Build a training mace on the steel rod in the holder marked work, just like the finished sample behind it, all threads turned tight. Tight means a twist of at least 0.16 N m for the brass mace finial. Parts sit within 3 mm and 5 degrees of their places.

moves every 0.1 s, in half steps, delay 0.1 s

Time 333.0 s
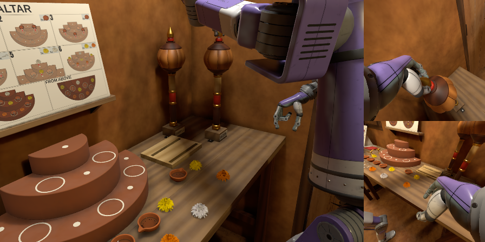C522 R597600476484591461408500539028t515517624i515577626m506543575r490540566e698546468 L541519543500600501425500434020t516470624i524435625m506436625r490457556e516495461

L499500501500498500500t500474491i498514496m500513495
L499500499500488500500t500491498i499505499m500505499
L499500499500474500500t500501500i500499500m500499500
L499500499499442501500i500498500e455492472
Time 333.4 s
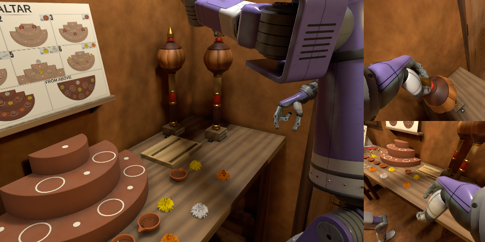C522 R597600476484591461408500539028t515517624i515577626m506543575r490540566e699546468 L541519543500600501427501432021t515471624i524435626m506435626r490457556e515496460

L500500500499412501500t501501500i500498500m500498500
L501500499501398499500t501501500i500498500m500498500
L504498498501394499500t501503500i499497500m500496500
L503500500501392499500i499497499m500497499e521458501
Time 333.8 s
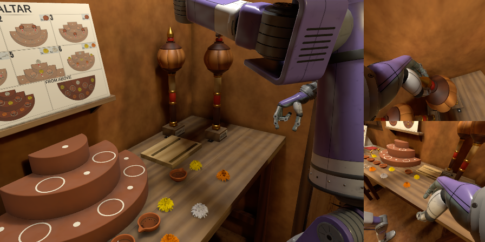C522 R597600476484591461408500539028t515517624i515577626m506543575r490540566e699546468 L540519543499600500483500401027t516473625i525431626m506432626r490457556e507491454

L503500503501392499500m500499499
L503500503501390499500t500501500i500501500r500502504
L503502503500390500500m500501500r500503506
L501498501499394501500t499500500r500503507e606484542
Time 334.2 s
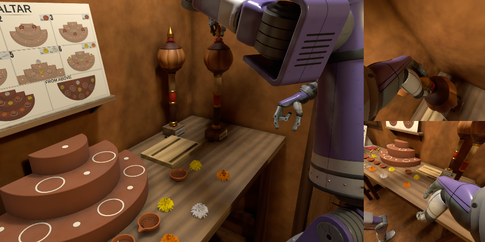C522 R597600476484591461408500539028t515517624i515577626m506543575r490540566e698546468 L541519543500600501550500414031t516476624i524429625m506430625r490457557e515485457

L503498500499396501500r500501505
L504498498500428500500
L504502498500470500500
Lr500500501
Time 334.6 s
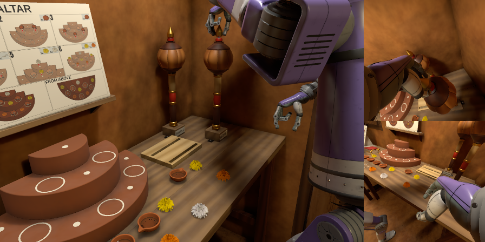C522 R597600476484591461408500538028t515517624i515577626m506543575r490540566e698546468 L541519544500600501593500464030t515476624i524430626m506431625r490460564e536484465

Lr500500501
Lr500500501
L503502500r500500501
Lt500495500i500505500m500504500
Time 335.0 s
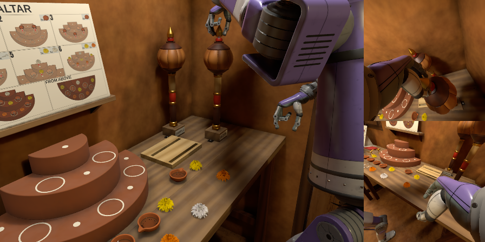C522 R596600476484591461408500539028t515517624i515577626m506543575r490540566e698546468 L541519544500600501594501467030t515476624i524430626m506431625r490460565e537484465

Lt500490500i500511500m500510500
Lt501493498i499504499m500503499
Lt502482494i498508497m500506497r500500498
Lt504469487i497513494m500511494r500500497
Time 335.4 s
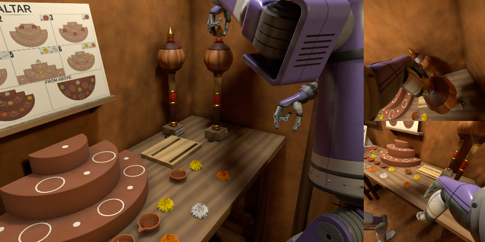C522 R597600476484591461408500539028t515517624i515577626m506543575r490540566e698545468 L541519543500600501594501467023t515473625i524435626m506435626r490460566e537484465

Lt504467486i498517494m499514494
L500498500500504500500t504467487i498518494m499515494r500500497
L499498501500514500500t504468487r500500497
L497498500500534500500
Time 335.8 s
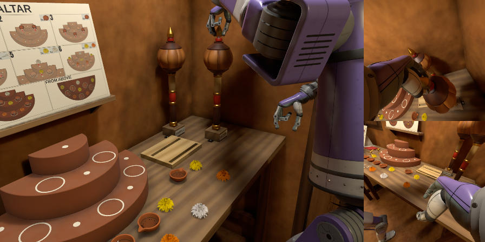C522 R597600476484591461408500539028t515517624i515577626m506543575r490540566e698546468 L541519544500600501594501465021t515470624i524434625m505435625r490460563e537484465

L497500500500570500500r500500497
L499500499499596499500e395498457
L497500497499608499500
L499500499500608500500i497518494r500499498
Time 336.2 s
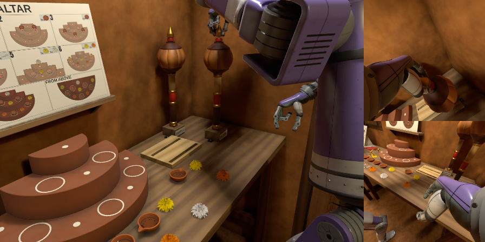C522 R597600476484591461408500539028t515517624i515577626m506543575r490540566e699546468 L541519543500600500562500422020t516470624i524434625m505435625r490460559e517485458

L499500499500610500500
L497500500500608500500e454534479
L497500500501606499500t502468486r500499499
L499500501501604499500
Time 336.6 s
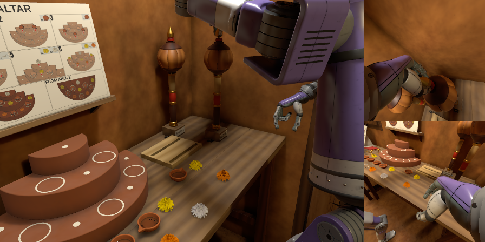C522 R597600476484591461408500539028t515517624i515577626m506543575r490540566e699546468 L541519543499600500498500400020t516470624i524434625m505436625r490459557e507490454

L497500503499598499500
L499498501499588499500t501469487r500499499
L500500500500564500500
hold
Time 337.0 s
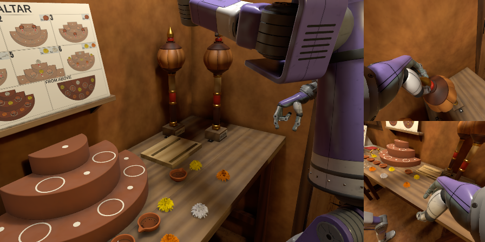C522 R597600476484591461408500539028t515517624i515577626m506543575r490540566e698546468 L540519543500600500433500425020t516470624i524434625m505435625r490458556e512495459

L500498500500506500500
hold
hold
hold
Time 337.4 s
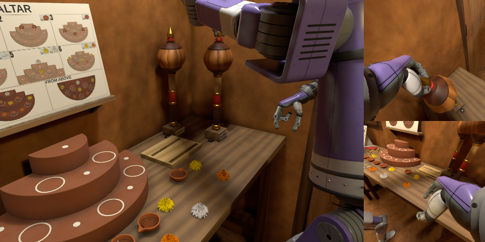C522 R597600476484591461408500539028t515517624i515577626m506543575r490540566e698546468 L541519543500600500424501435020t516470624i524434625m505435625r490457556e516495461

hold
hold
L499498499
Lt500469487
hold
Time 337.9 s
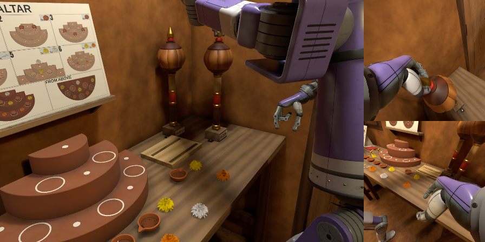C522 R597600476484591461408500539028t515517624i515577626m506543575r490540566e698546468 L540519543500600500425500434020t516470624i524434625m505435625r490457556e516495461

hold
L500498500500490500500t500479493i498512497m500510496
L500498500500474500500t500495499i500503499m500503499
L500498500500442500500t501501500i500499500m500499500e452492469
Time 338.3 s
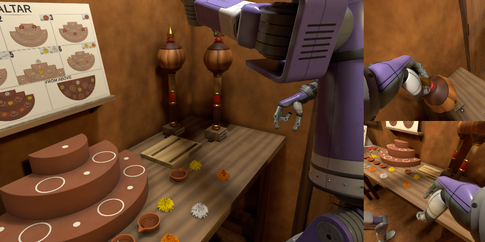C522 R597600476484591461408500539028t515517624i515577626m506543575r490540566e699546468 L540519544500600500430500428022t514471624i524434625m505435625r490457556e513495460

L501498499500412500500t502501500i500498500m500499500
L501498496500396500500t502501500i500498500m500498500
L504500498501394499500t501501500i500498500m500498500
L504502501501390499500t501502500i500498500
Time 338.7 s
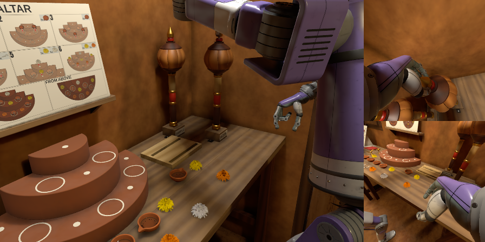C522 R597600476484591461408500539028t515517624i515577626m506543575r490540566e699546468 L541519543500600500493500400026t515473624i525431626m505432625r490457556e507490454

L503500503500390500500e550456517
L501498501500388500500t500503500i499500500r500501502
L501498501500392500500i499501500
L501502501500390500500t500501500r500501502
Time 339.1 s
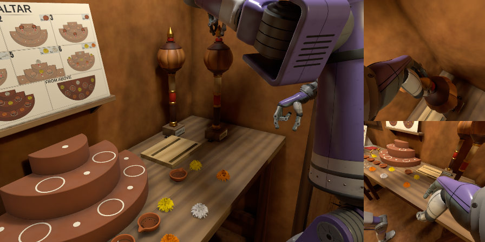C522 R597600476484591461408500539028t515517624i515577626m506543575r490540566e698546468 L541519543500600500566500425030t516476624i524430626m505431625r490458557e520483459

L501500501500396500500m501500500r500501504
L504500498500428500500r500501505
Lt500499500
L500502497499494501500r500500503
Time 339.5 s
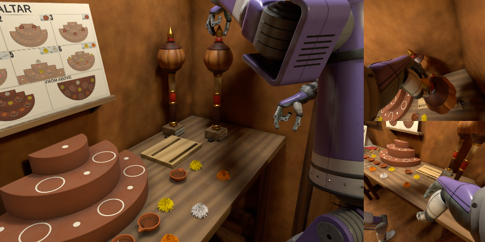C522 R597600476484591461408500539028t515517624i515577626m506543575r490540566e698546468 L541519544500600501594500466030t515476624i524431626m506431625r490459562e535484465

L499502499r500501503
Lm500499500
Lt499499500i500502500m500502500r500500502
L501500501499500499500t499493500i500508500m500505500
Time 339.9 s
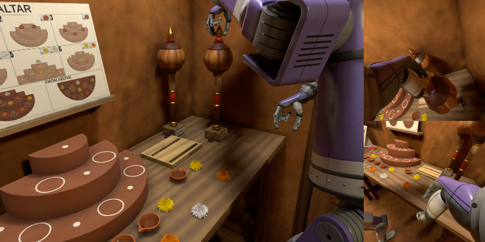C522 R597600476484591461408500539028t515517624i515577626m506543575r490540566e698546468 L541519543499600501594501467030t516475624i524431626m506431625r490460565e537484465

L503502503t500490500i500506500r500500501
L503502503499508499500t500498500m500505500
L501502501499522499500t501491497i499506498m500505498
L499502499500554500500t502478492i498513496m500511495r500500497e427486476
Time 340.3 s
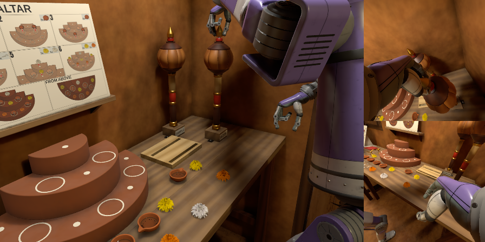C522 R597600476484591461408500539028t515517624i515577626m506543575r490540566e698546468 L542519544500600500593500463024t515473625i524434626m506435626r490460566e538484466

L499502499501586499500t503465485i497518493m499515492
L497500497500604497500r500500497
L499500499500608497500t503466485i497519493m500516493r500500497
L500500500501586499500t503466486e434516468
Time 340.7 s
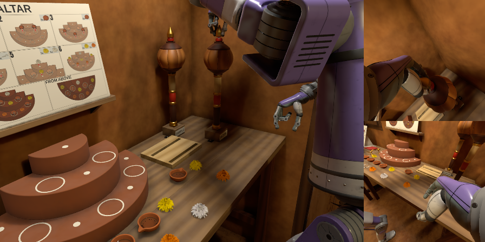C522 R596600476484591461408500539028t515517624i515577626m506543575r490540566e699546468 L541519544500600499545499411020t516471624i523436625m505436624r490460562e515485457

L500498500501556499500m500515494r500500497
L500500500500540500500r500500497
L500500500500538500500
L500500500500536500500r500499498
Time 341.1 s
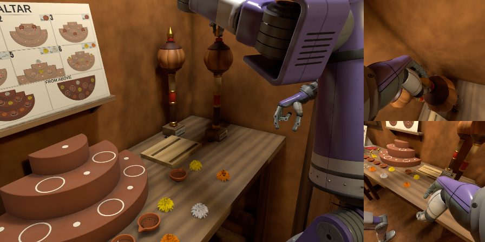C522 R597600476484591461408500539028t515517624i515577626m506543575r490540566e699546468 L541519544500600500515500401020t516471624i524436625m505436625r490460559e510487455

L499500501501538499500
L497500500499558499500
L497500500499584499500t502466485r500499499
L499500501501594499500
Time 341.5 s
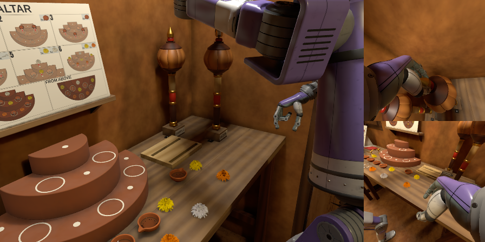C522 R597600476484591461408500539028t515517624i515577626m506543575r490540566e698546468 L541519543500600499477499403020t516471624i524436625m505436625r490459557e507491454

L499500501503590500500
L500500500501578501500r499499499
L500500500500550500500
hold
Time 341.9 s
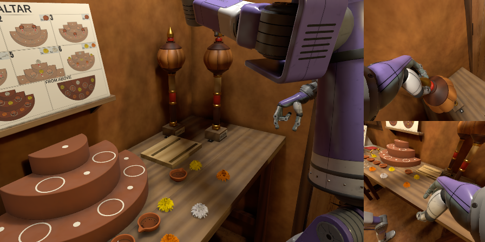C522 R597600476484591461408500539028t515517624i515577626m506543575r490540566e698546468 L541519544501600500426500432020t515471624i524436625m505436625r490457556e514495460

hold
L500500500
Lt501467486
hold
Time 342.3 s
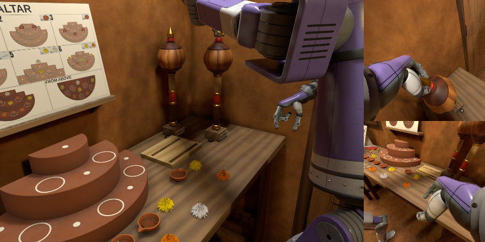C522 R597600476484591461408500539028t515517624i515577626m506543575r490540566e698546468 L541519544501600500424500435020t515471624i524436625m505436625r489457556e517495461

L501502501
hold
hold
L500502500500498500500t502468487i498518494
L500502500500490500500t500484495i499509497m501507497
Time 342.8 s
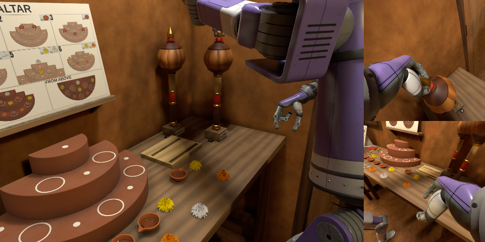C522 R597600476484591461408500539028t515517624i515577626m506543575r490540566e698546468 L541520544501600500424500434020t514471624i524436625m505436625r489457556e517495461

L500502500500474500500t500501500i499500500m500500501e468498484
L500500500500442500500i499499500m500499500
L500500500499412501500t501501500i499498500m499499500
L501502499500398500500t501501500i500497500m500498500
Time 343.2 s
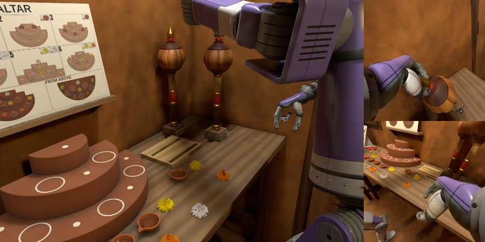C522 R597600476484591461408500539028t515517624i515577626m506543575r490540566e699546468 L541520544500600499440499420024t513474624i524435626m505435626r489457556e511494458

L503500500501392499500t501502500i500497500m500497500
L504500501501392499500t501503500i500496500m500497500e523452499
L504498501500392500500i500498500r500501502
L501498501500388500500t501501500m501499500r500501505
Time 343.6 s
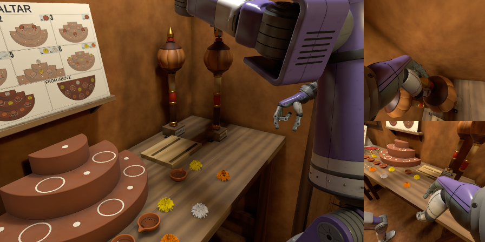C522 R597600476484591461408500539028t515517624i515577626m506543575r490540566e699546468 L541520544500600499511499401029t514475624i524431626m505432625r489457556e509487455

L501500501500388500500i500501500
L501500501499396501500r501501506
L503498503499400501500t500499500r501501505
L503500500499428501500r501501504
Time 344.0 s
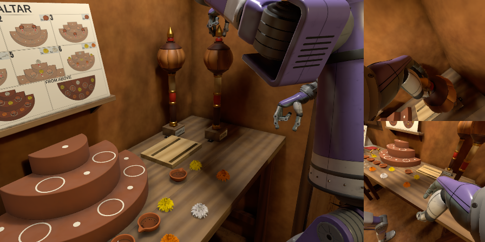C522 R597600476484591461408500539028t515517624i515577626m506543575r490540566e699546468 L541520544501600500579499438031t515477624i524431626m506431626r490458561e526483462

L504502498499466501500
hold
Lr500500501
hold
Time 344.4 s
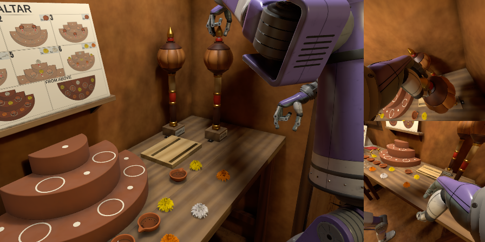C522 R597600476484591461408500539028t515517624i515577626m506543575r490540566e699546468 L542520544500600500594500467030t515476624i524431626m506430626r490459565e539485466

hold
Lt500497500i500504500m500504500
Lt500491500i500506500m500509500
Lt500490500i500506500m501500500
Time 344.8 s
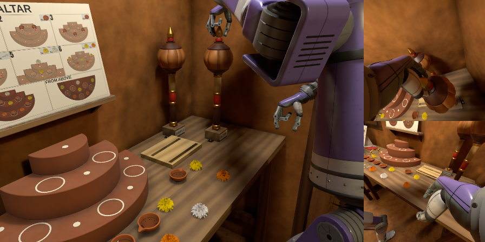C522 R597600476484591461408500539028t515517624i515577626m506543575r490540566e699546468 L542520544500600500594500467029t515475624i524432626m506431626r490459566e539485466

Lt500501500i500506500
Lt501493498i499505499m500507498
Lt502481494i498511496m499516495r500500497
L500500500500502500500t502478493m499513496
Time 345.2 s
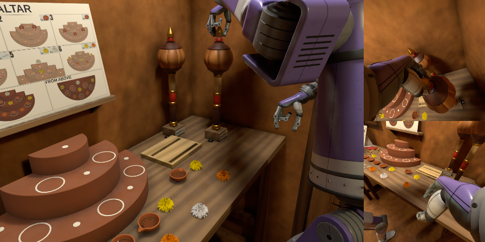C522 R597600476484591461408500539028t515517624i515577626m506543575r490540566e699546468 L542520544500600499594500467023t515473625i524437626m506433626r490459566e539485466

L501500499500512500500t503475491i498511496m500513495e481492494
L501500499501530499500t503474491m500513495r500500497
L499500499501564499500
L497500500500592500500t501475491r500500497e395494460
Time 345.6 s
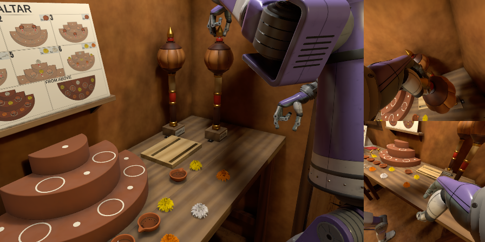C522 R597600476484591461408500539028t515517624i515577626m506543575r490540566e699546468 L542520544500600500590500457021t516471624i523437625m506434626r490459563e535483465

L497500497499606499500t500473490i498513496m499514494r500500497
L499500499500608497500t501470488i498514495m499516493
L499500499500610497500t501467486i498516494m499517492r500499497e425530466
L497500500501608499500t501466485i498517493m500518492
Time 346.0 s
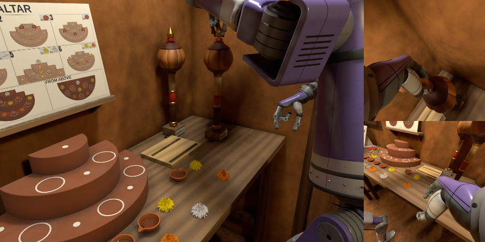C522 R597600476484591461408500539028t515517624i515577626m506543575r490540566e699546468 L542520544500600499530499405020t517471624i523437625m506434626r490459559e511486455

L497500500501608499500
L497500503501602499500r499499499
L497500503500596497500
L499500501500588497500
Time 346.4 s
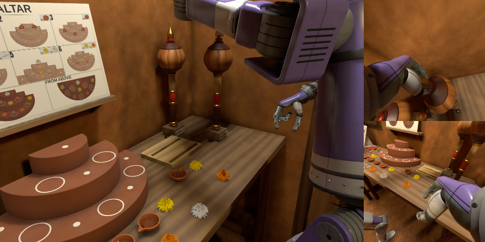C522 R597600476484591461408500539028t515517624i515577626m506543575r490540566e699546468 L541520544500600500456500410020t517471624i524437625m507435626r490458556e509494457

L499500501501570499500
L501500501500538500500
hold
Lt499472489i498513496m499515494r500499499
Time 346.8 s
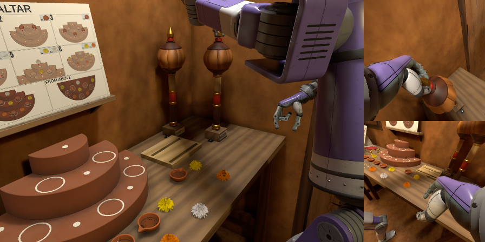C522 R597600476484591461408500539028t515517624i515577626m506543575r490540566e698546468 L541520544501600500424500434020t517471624i524437625m507434626r489458556e517495461

Lt498476492i498511497m499513495
Lt498475491
hold
L499500499
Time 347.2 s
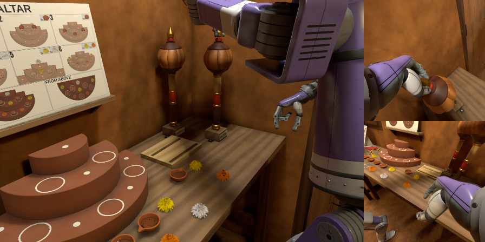C522 R597600476484591461408500539028t515517624i515577626m506543575r490540566e698546468 L541520544500600499424500435021t516471624i524437625m506434626r489457555e517495461

hold
hold
hold
hold
L500500500500490500500t499484495i499507498m500509497
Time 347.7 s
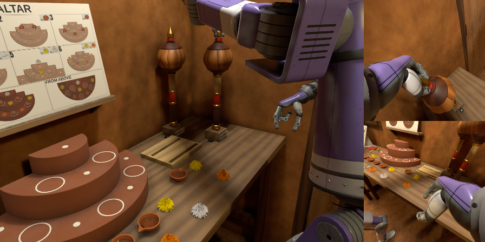C522 R597600476484591461408500539028t515517624i515577626m506543575r490540566e698546468 L541520544500600499424500434021t515471624i524437625m506434626r489457555e517495461

L500500500500474500500t500496499i500502499m500502499e468498481
L499500501500442500500t500501500i500499500m500499500
L500500500500412500500t501501500i500498500m500499500
L501500499500398500500t501501500i500497500m500498500
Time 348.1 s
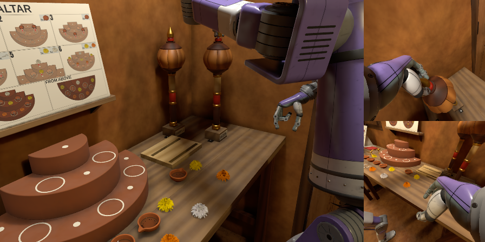C522 R597600476484591461408500539028t515517624i515577626m506543575r490540566e699546468 L541520544500600499440499420024t514473624i524437625m506433626r489457555e511494458

L503500500500394500500t501502500i500497500m500498500
L503500500500390500500t501503500i499496500m500497500e526452502
L504500501500390500500
L501498501500390500500i500498500m500499500r500501501
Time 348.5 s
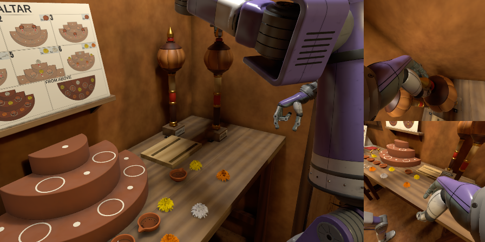C522 R597600476484591461408500539028t515517624i515577626m506543575r490540566e699546468 L541520544500600499512499401029t515475624i524432626m506430626r489457555e509487454

L501500501500392500500m500501499r500501505
L501498501501394501500t500499500r500502507e603486542
L503500503499400501500r501503507
L503500500499428501500m500501500r500501505
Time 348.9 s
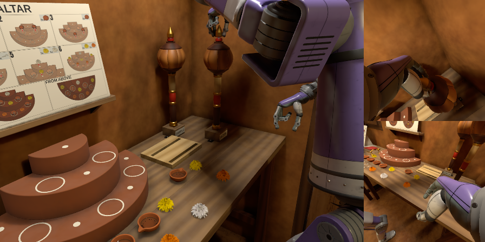C522 R597600476484591461408500539028t515517624i515577626m506543575r490540566e698546468 L541520544501600500579499439031t515477624i524431626m506430625r490458560e526482461

L504504498499466501500r500501503
Lr500500502
hold
L501500499
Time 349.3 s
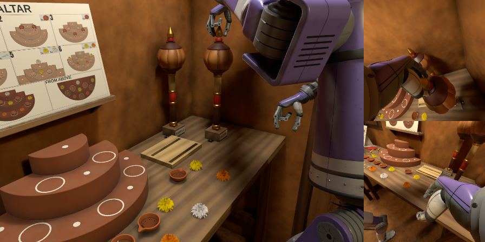C522 R597600476484591461408500539028t515517624i515577626m506543575r490540566e698546468 L541520544500600500594500467030t515476624i524431626m506431625r490460565e539484465

hold
Lt500497500i500504500m500504500r500500501
Lt500491500i500506500m500509500
Lt500493500i500506500m500501500
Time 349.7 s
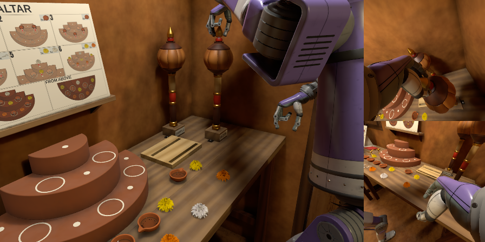C522 R597600476484591461408500539028t515517624i515577626m506543575r490540566e698546468 L542520544500600500594500466029t515475624i524431626m506431626r490460566e539483465

Lt499500500i500506500
Lt500492498i499504499m500507498r500500499
Lt501480493i498510496m499514495r500500497
L500502500500502500500t502478493
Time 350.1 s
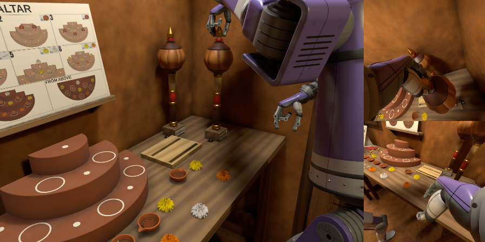C522 R597600476484591461408500539028t515517624i515577626m506543575r490540566e698546468 L542520544500600500594500466024t515473625i524436626m506433626r490460566e539483465

L500500500500512500500t502475491i498510496m499514494r500500497
L500500500500528500500t503474491i498511497r500500497
L499500499499562499500t502475491r500500497
L499500499500592497500i498512496r500500497e392492457
